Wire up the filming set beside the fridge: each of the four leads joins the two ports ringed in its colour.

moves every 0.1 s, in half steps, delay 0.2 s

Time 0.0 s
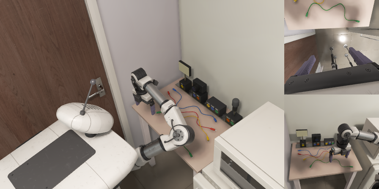C541 R470765519501600500570499429110e515738447

hold
B502502500
B506508499
B513515498
B519523497
B525529497
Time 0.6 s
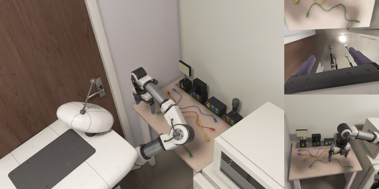C541 R470764521501600500570500428110e515738448

B529535496
B532538496
B533539495
B533539495
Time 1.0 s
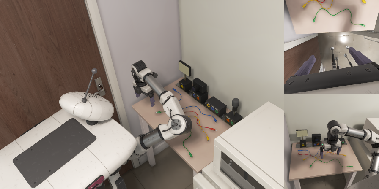C541 R470765537501600500569500428110e514738462

B532538495
B529535496
B525530497
B520524497
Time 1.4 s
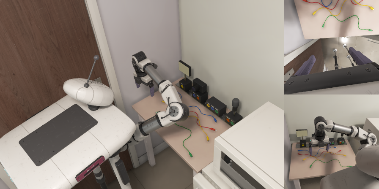C541 R471765558501600500568499427110e513738482

B515517498
B508510499
hold
hold
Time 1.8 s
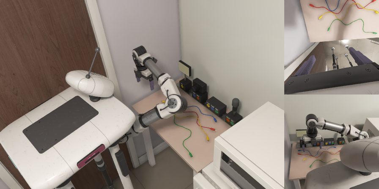C541 R471765570501600500568499426110e513738495

hold
hold
hold
hold
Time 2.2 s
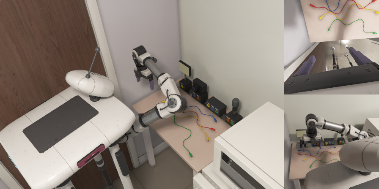C541 R471765570501600500568499426110e512738496

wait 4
R496502501500504503500
R490504504502508509500
R484506506505514514500e501502486
R477506507505520520500e499500482
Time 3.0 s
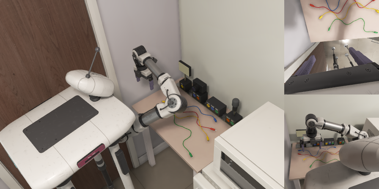C541 R470765570499600500566501425110e512738496

R470506508504528526500e500502479
R464506514506534533500e501506475
R460500518505540538500e500506470
R457492521503548545500e499506466
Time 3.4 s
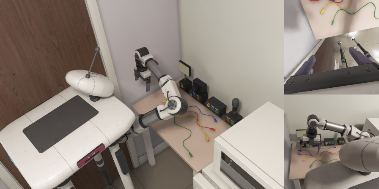C541 R464766572484599505551513415110e513739493

R456486526502556552500e499510460
R460476533499562561500e498510456
R467462541495566566500e497510455
R478450547492572572500e495512453
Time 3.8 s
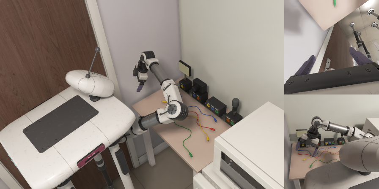C541 R455765577455587519510526404110e512740486

R493440552488576579500e493512447
R516430556485580587500e490512444
R541424557483582594500e489514443
R570424556481582598500e486516443
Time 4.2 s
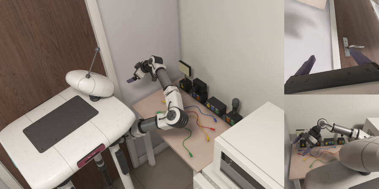C541 R451753587432558545449506414110e511742476

R600428550481580604500e483514443
R630436542483580610500
R654448527486578613500
R672468508490576614500
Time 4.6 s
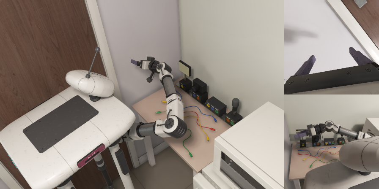C541 R468737599442517579427446459110e508744465

R686490488493576614500
R691512464497574613500
R688532442503572608500
R678552422509572602500e470514452
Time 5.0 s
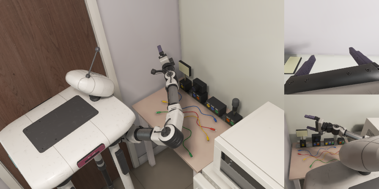C541 R505732600491494599483402493110e502746453

R663568406512570597500
R641578393515568591500e469508463
R619586387516566583500e471508465
R595588384515564573500e472506469
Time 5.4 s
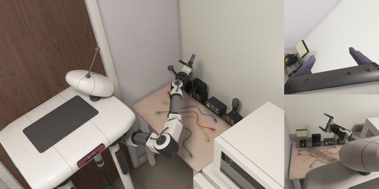C541 R542743583544501590550416477110e496749443

R573588387515558564500e471500475
R555582394514554554500e474500478
R537572404512548546500e480502483
R522564418509542540500e482502484
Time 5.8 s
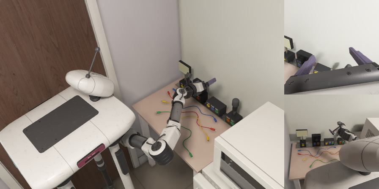C541 R561762559572524565567454442110e490751436

R515552433507534531500e485500487
R510540448506526522500e489500491
R505526463505518514500e492500494
R501514480502510509500e497500500
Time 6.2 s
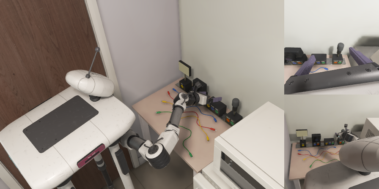C541 R566775542579541545557476422110e486752432

hold
hold
R501514499498508504460
R502532496498518510460
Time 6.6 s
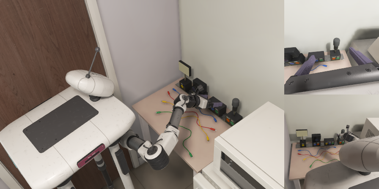C541 R566778539580544541553480418110e485752431

R502546496497526514460e540512529
R502552496496530517500e549522534
R502556496498532518460e548516538
R500556494499534517460
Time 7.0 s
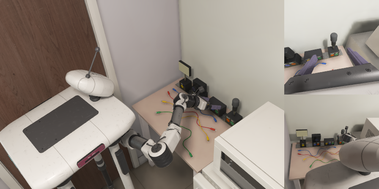C541 R567785538581551529542483411090e489753434

R499554493499534517464
R500552494499532517500
R500554494501532516500e535504541
R499554496502532517500e533508540
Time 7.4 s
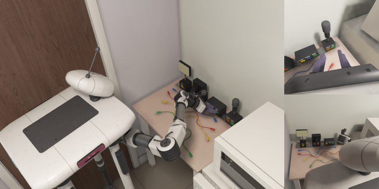C541 R567797537578562509522486403033e498756442

R497554497505532517500e532516538
R497554497505532517500e531522537
R497554497506532516500e528524534
R497554497506532516500
